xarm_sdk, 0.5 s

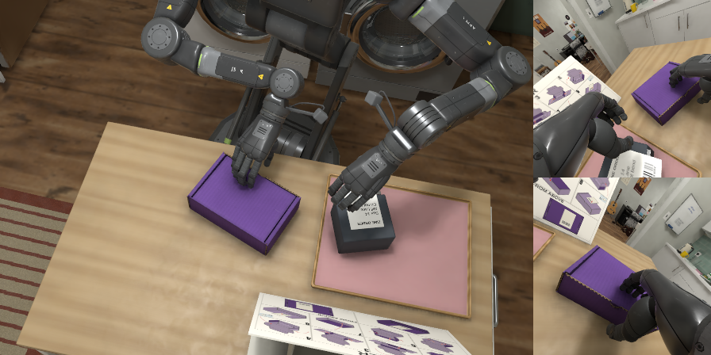R 418 133 888, 23 3 -97, 97 -9 23, 68, tips 15 6 124, 21 88 125, 4 91 125, -13 88 122, -27 87 109. L 419 333 991, 2 -19 -98, -94 34 -9, 30, tips 15 -24 124, 21 -69 125, 4 -69 125, -12 -70 121, -27 -72 109. Base. Camera 985 388 1988, -45 -18 -87, -46 89 5
right.set_servo_cartesian([418.2, 133.0, 887.7, 167.0, -2.9, 85.2])
right.set_gripper_position(599)
right.move_thumb(15.4, 6.4, 124.2)
right.move_index(21.2, 87.6, 125.5)
right.move_middle(3.9, 90.6, 125.2)
right.move_ring(-12.6, 87.7, 121.8)
right.move_little(-27.3, 87.0, 109.2)
left.set_servo_cartesian([419.3, 333.3, 991.4, -174.9, -10.1, -111.0])
left.set_gripper_position(263)
left.move_thumb(14.8, -24.3, 124.2)
left.move_index(21.0, -69.0, 125.5)
left.move_middle(4.2, -69.0, 125.4)
left.move_ring(-12.2, -69.9, 121.3)
left.move_little(-27.2, -71.9, 109.1)
base.move(0.0, 0.0, 0.0)

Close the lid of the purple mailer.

right.set_servo_cartesian([424.9, 114.9, 921.3, 169.4, -4.7, 89.1])
right.set_gripper_position(371)
right.move_thumb(15.4, 19.6, 124.2)
right.move_index(21.2, 74.4, 125.5)
right.move_middle(3.9, 75.7, 125.3)
right.move_ring(-12.6, 74.7, 121.8)
right.move_little(-27.1, 74.2, 109.3)
left.set_servo_cartesian([419.6, 333.8, 991.1, -174.9, -10.1, -111.0])
left.move_thumb(14.7, -24.4, 124.9)
left.move_index(21.0, -68.4, 125.0)
left.move_middle(4.2, -69.0, 125.5)
left.move_ring(-12.3, -69.8, 121.3)
left.move_little(-27.2, -71.8, 109.1)
base.move(0.0, 0.1, 0.0)
